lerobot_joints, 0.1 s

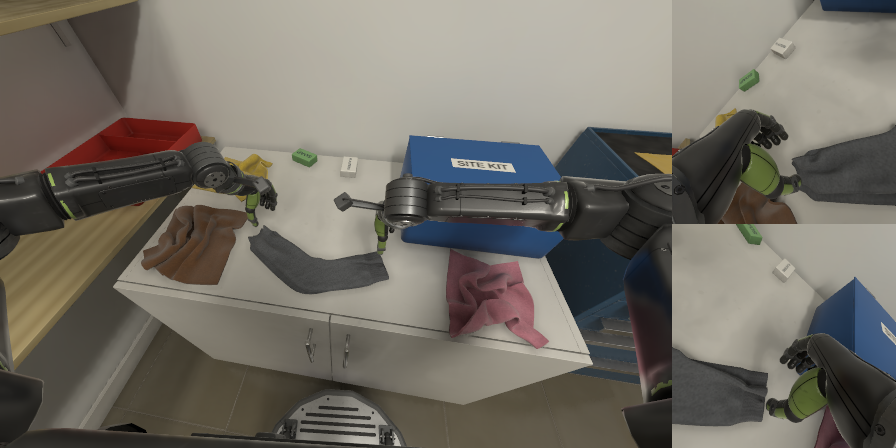R joints 88 32 -100 111 52 -79 91, 479 -84 95, -10 1 -100, 99 -9 -10, 54, tips 15 12 124, 21 81 125, 4 82 125, -13 82 122, -28 84 110. L joints 89 51 -101 97 70 -51 35, 547 217 95, -9 3 -100, -94 33 10, 54, tips 15 -12 124, 21 -81 125, 4 -81 125, -13 -82 121, -27 -84 110. Torso joints 389. Base. Head 3 49. Camera 101 5 575, 66 3 -75, 5 -100 0
{"right_j1.pos": 87.9, "right_j2.pos": 32.2, "right_j3.pos": -100.4, "right_j4.pos": 111.1, "right_j5.pos": 52.1, "right_j6.pos": -78.7, "right_j7.pos": 90.8, "right_grip.pos": 56, "right_thumb_x.pos": 14.7, "right_thumb_y.pos": 12.2, "right_thumb_z.pos": 124.3, "right_index_x.pos": 21.2, "right_index_y.pos": 81.3, "right_index_z.pos": 124.9, "right_middle_x.pos": 3.7, "right_middle_y.pos": 81.6, "right_middle_z.pos": 125.1, "right_ring_x.pos": -12.7, "right_ring_y.pos": 81.8, "right_ring_z.pos": 121.6, "right_little_x.pos": -27.8, "right_little_y.pos": 84.4, "right_little_z.pos": 109.5, "left_j1.pos": 89.3, "left_j2.pos": 50.5, "left_j3.pos": -101.3, "left_j4.pos": 96.7, "left_j5.pos": 69.9, "left_j6.pos": -51.2, "left_j7.pos": 35.2, "left_grip.pos": 56, "left_thumb_x.pos": 14.6, "left_thumb_y.pos": -12.2, "left_thumb_z.pos": 124.2, "left_index_x.pos": 21.1, "left_index_y.pos": -81.0, "left_index_z.pos": 125.1, "left_middle_x.pos": 3.9, "left_middle_y.pos": -81.2, "left_middle_z.pos": 124.9, "left_ring_x.pos": -12.6, "left_ring_y.pos": -82.0, "left_ring_z.pos": 121.4, "left_little_x.pos": -27.3, "left_little_y.pos": -83.5, "left_little_z.pos": 109.5, "t1.pos": 389.4, "forward.pos": 0.0, "left.pos": 0.0, "turn_left.pos": 0.0, "pan.pos": 2.8, "tilt.pos": 48.7}

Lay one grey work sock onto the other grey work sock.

{"right_j1.pos": 87.9, "right_j2.pos": 32.2, "right_j3.pos": -100.4, "right_j4.pos": 111.1, "right_j5.pos": 52.0, "right_j6.pos": -78.6, "right_j7.pos": 90.8, "right_grip.pos": 57, "right_thumb_x.pos": 14.8, "right_thumb_y.pos": 12.5, "right_thumb_z.pos": 124.3, "right_index_x.pos": 21.2, "right_index_y.pos": 81.1, "right_index_z.pos": 124.9, "right_middle_x.pos": 3.8, "right_middle_y.pos": 81.4, "right_middle_z.pos": 125.2, "right_ring_x.pos": -12.6, "right_ring_y.pos": 81.6, "right_ring_z.pos": 121.7, "right_little_x.pos": -27.7, "right_little_y.pos": 84.4, "right_little_z.pos": 109.5, "left_j1.pos": 88.9, "left_j2.pos": 50.4, "left_j3.pos": -101.1, "left_j4.pos": 98.6, "left_j5.pos": 63.7, "left_j6.pos": -54.6, "left_j7.pos": 47.6, "left_grip.pos": 54, "left_thumb_x.pos": 14.6, "left_thumb_y.pos": -13.6, "left_thumb_z.pos": 124.2, "left_index_x.pos": 21.0, "left_index_y.pos": -81.1, "left_index_z.pos": 125.1, "left_middle_x.pos": 4.0, "left_middle_y.pos": -81.1, "left_middle_z.pos": 124.9, "left_ring_x.pos": -12.5, "left_ring_y.pos": -81.6, "left_ring_z.pos": 121.5, "left_little_x.pos": -27.0, "left_little_y.pos": -83.3, "left_little_z.pos": 109.6, "t1.pos": 389.5, "forward.pos": 0.0, "left.pos": 0.0, "turn_left.pos": 0.0, "pan.pos": 2.7, "tilt.pos": 48.7}
